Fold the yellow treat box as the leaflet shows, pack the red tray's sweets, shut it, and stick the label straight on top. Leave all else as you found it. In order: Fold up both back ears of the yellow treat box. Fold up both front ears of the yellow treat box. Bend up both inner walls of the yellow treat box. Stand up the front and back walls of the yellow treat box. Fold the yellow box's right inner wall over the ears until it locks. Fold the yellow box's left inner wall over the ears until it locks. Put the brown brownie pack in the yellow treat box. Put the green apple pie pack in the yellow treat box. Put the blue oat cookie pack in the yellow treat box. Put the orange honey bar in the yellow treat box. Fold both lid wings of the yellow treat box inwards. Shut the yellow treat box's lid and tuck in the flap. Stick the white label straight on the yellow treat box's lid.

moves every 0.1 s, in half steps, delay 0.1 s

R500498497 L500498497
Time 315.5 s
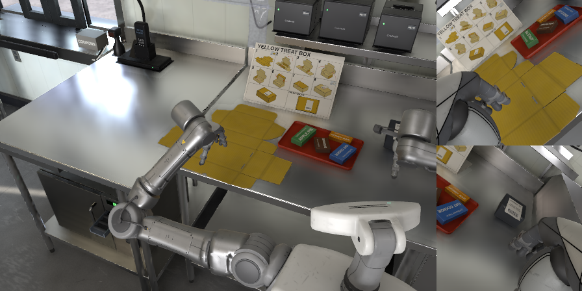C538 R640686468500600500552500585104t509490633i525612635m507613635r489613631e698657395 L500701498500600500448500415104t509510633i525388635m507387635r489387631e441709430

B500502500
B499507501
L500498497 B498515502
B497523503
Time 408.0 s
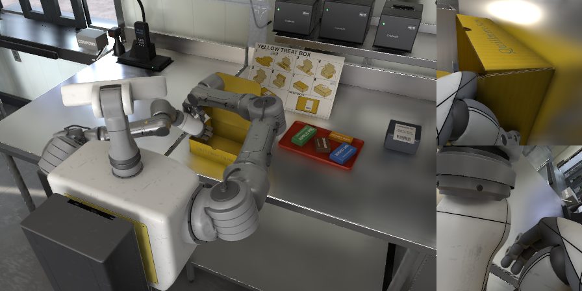C538 R480720575512598517417501556040t514522634i525577636m506578635r489578631e541653481 L485732569527566570413486547008t518452632i525426636m507429635r489432632e372702513

Rt498489501 Lt502479489
Rt498490501 Lt501479489
Lt501479489
Rt498490501 Lt501479490
Rt498491501 Lt501479490
Lt501479490
Rt499491500 Lt501479490
Rt499491500 Lt501479490
Rt499492500 Lt501479490
Lt501479490r500506498
R506502495 Lt501479490
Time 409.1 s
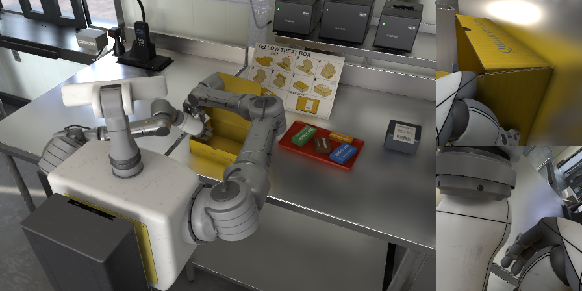C538 R480720575512598517417501556039t514522634i525577636m506578635r489578631e541653481 L485732569527566570413486547007t518451632i526427635m507429635r489432631e372702513

R505488493t499492501 Lt501479490
R505476490t499492501 Lt501479490
R510476488e512484495 Lt501479490
R515488487t499495500 Lt501479489m499509497
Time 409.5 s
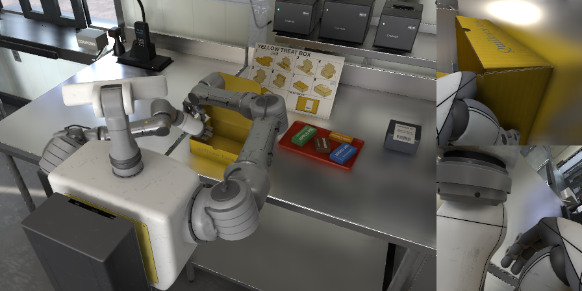C538 R480717574512598517417501556042t513519635i525577636m506578635r489578631e542652480 L485732569527566570413486547006t518451632i525427635m507430635r489433631e372702513

R510502491t501503500 Lt501478489
R503514494t501507499 Lt501478489
R500516497t501507499 Lt501479490
R502516496t501505499 L500498497t501479490
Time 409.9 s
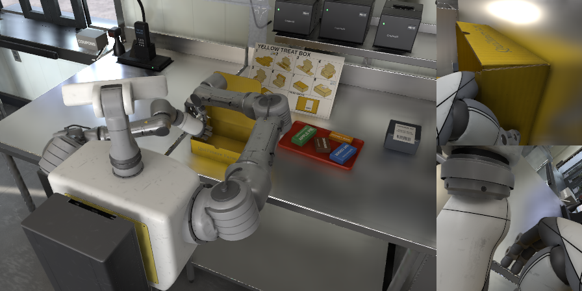C538 R482718574512598517417500556042t513519635i525577636m506578635r489578631e545651480 L485732569526566570413486546006t518451632i525427635m506430635r489434631e371702513

R503518494t501505500 Lt500479489
R503524494t501505500 Lt500478489
R502526493t501505500 Lt500478489m500507497
R500526494t501506500 Lt500478489r500503499
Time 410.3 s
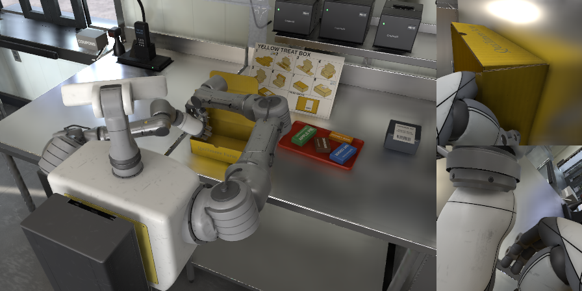C538 R483721573512598517417501556041t514521634i525577636m506578635r489578631e545652480 L485732569526566570412486546006t518452632i525428635m506431635r489435630e371702513

Rt501507500 Lt500478489
R500504494t501507500 Lt500478489
Rt501507500 Lt500478489r500502499
Lt500478489
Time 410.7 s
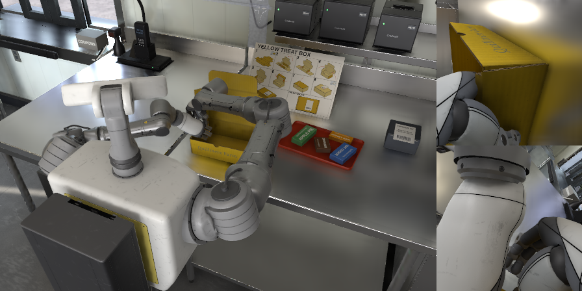C538 R483723573512598517417501556039t514523634i525577636m506578635r489578631e545654479 L485732569526566570412486546006t518452632i525428635m507431635r489435631e371702513

R499500496t501507499 Lt500478489
R500486494 Lt500478490r500503499
R503472494 Lt500478490
R500460497 Lt500478490
R496460498 Lt500478489
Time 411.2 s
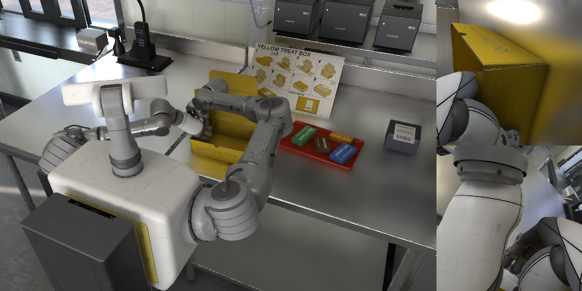C538 R483721573512598517417501556037t514524634i525577636m506578635r489578631e546653479 L485732569526566570412486546006t518452632i525428635m507431635r489435630e371702513

R489474499 Lt499479490r500502499
R490490501t500498500 Lt499481491i498515496r500504499
R494496500t499495500 Lt499479489i498516495
Lt499479489
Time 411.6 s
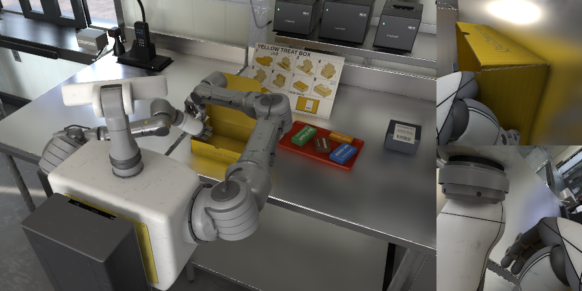C538 R482716573512598517417500556032t515529634i525577636m506578635r489578631e545650479 L485732569526566570412486546006t518451632i525428635m507431635r489434631e371702513

Lt499479489
Lt499479490r500503499
Lt499479490
Lt499479490
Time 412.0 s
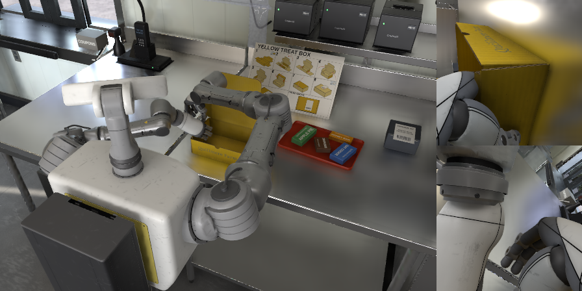C538 R482716573512598517417500556037t514524634i525577636m506578635r489578631e545650479 L485732569526566570413486546006t518452632i525428635m507431635r489434631e371702513

R502496496 Lt499479490
R502496493e496496501 Lt499479490
Lt499479490
Lt498479490
Lt498479490
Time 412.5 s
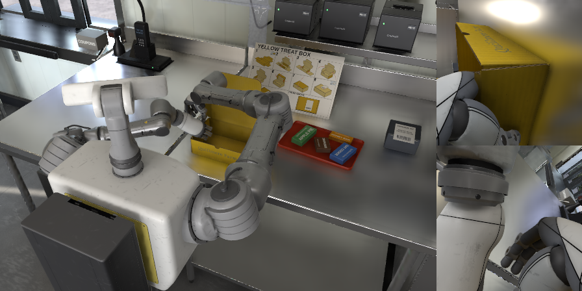C538 R482716573512598517417500556037t514524634i525577636m506578635r489578631e545649479 L485732569526566570412486546006t518452632i525428635m507431635r489434631e371702513

Lt498479490
R500498497499496496500 Lt498479490
R499500499494492487500 Lt498479490
R497502500488488481500 Lt498479490
R494504500487486480500 Lt498480490
R497506497491490484500 Lt498480490
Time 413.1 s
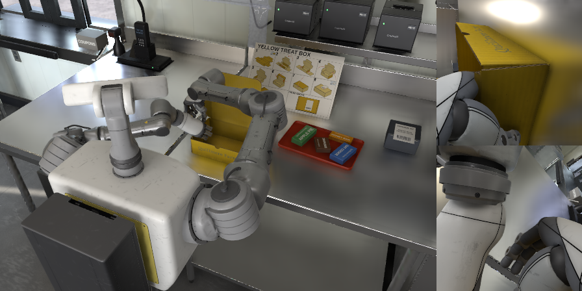C538 R482716573518597513415509552037t514524634i525577636m506578635r489578631e540649481 L485732569526566570412486546006t518452632i525428635m507431635r489434631e371702513

R499510496 Lt498480490
R503516494499498496500 Lt498480491
R503520494 Lt498480491
R502516496 Lt498480491
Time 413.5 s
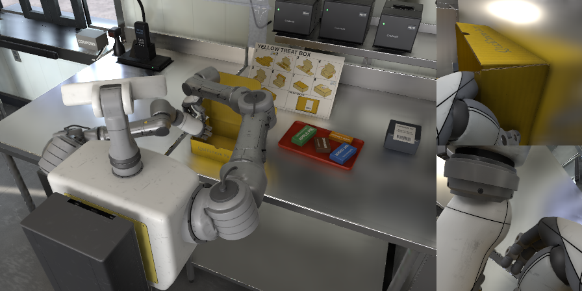C538 R482719573525596510413518547037t514524634i525577636m506578635r489578631e534650483 L485732569526566570412486546006t518452632i525428635m507431635r489434631e371702513

Rt500500501 Lt498480490r500504498
Lt497480490
Lt497480490r500505498
Lt497480491
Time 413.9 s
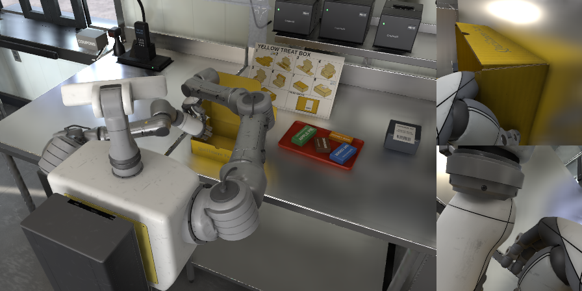C538 R481720573526596510413519546038t514523634i525577636m506578635r489578631e533650483 L485732569526566570412486546005t518451632i525428635m507431635r489434631e372702513

R502514496 Lt497480491
R502520496 Lt497480491
R504528496 Lt497480490
R504534496t500502500 Lt497480490
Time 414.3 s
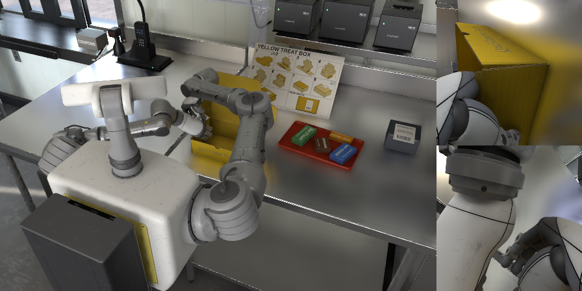C538 R481720573527596510414519547039t514522634i525577636m506578635r489578631e532651483 L485732569526566570412486546005t518451632i525429635m507431635r489434631e372702513

R506536495 Lt497481491
R506536495t501504501 Lt497481491m500507497
Lt496481491
Lt496481491
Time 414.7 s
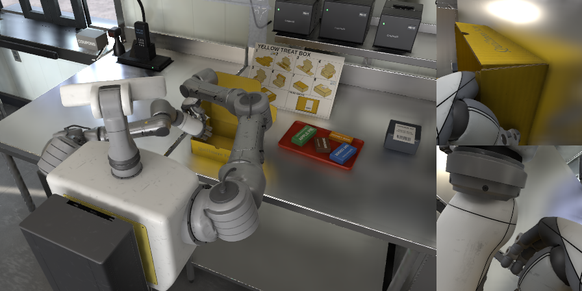C538 R481720574528595510414520547040t514521634i525577636m506578635r489578631e531651483 L485732569526566570412486546004t519451632i525429635m507431635r489434631e372702513

Rt501505501 Lt496481491
Rt501506501 Lt496481491
Lt496481491
Rt501507500 Lt496481491
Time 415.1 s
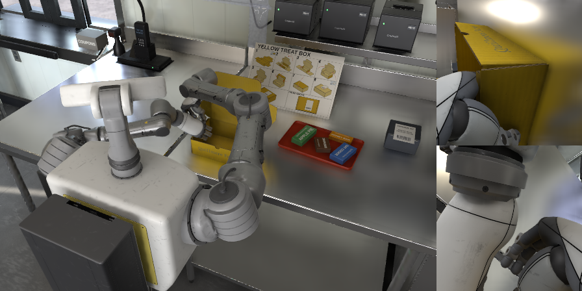C538 R481720573528595510414521547040t514521634i525577636m506578635r489578631e531651483 L485732569526566570412486546004t519451632i525429635m507431635r489434631e372702513

Rt501507500 Lt496481491
Rt501508500 Lt496481491
R506536495 Lt496481491
R506540495 Lt496481491
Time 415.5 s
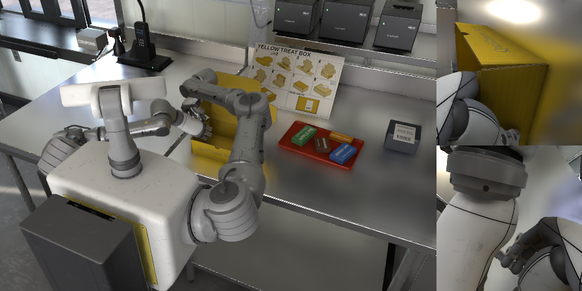C538 R481720573528595510414521547039t514522634i525577636m506578635r489578631e531651483 L485732569526566570413486546004t519451632i525429635m507431635r489434631e372702513

R509542495t501508500 Lt496481491
R509544495t501509500 Lt496481491
Lt496481491m499508497
Lt495481491
